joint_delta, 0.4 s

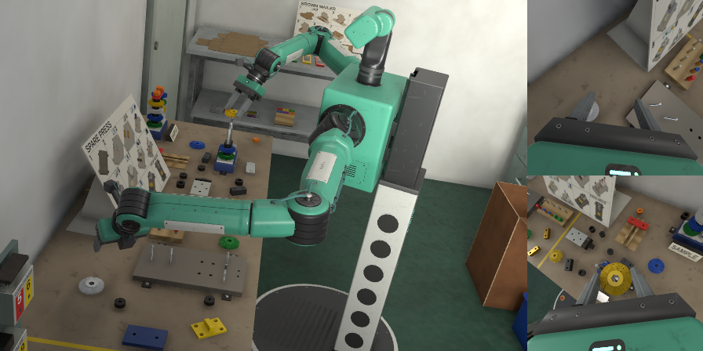R joints 100 47 -96 129 -98 55 28, 491 -62 999, 29 50 -82, 86 -51 -1, 57. L joints 116 101 -119 81 -63 68 -64, 461 710 902, 45 -36 -82, -62 -79 1, 73. Torso joints 577. Base. Camera -196 1773 1771, 25 -85 -46, -92 -35 15

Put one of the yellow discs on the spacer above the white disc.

R500501500500499500500490 L420422444318656472326500 B500500500
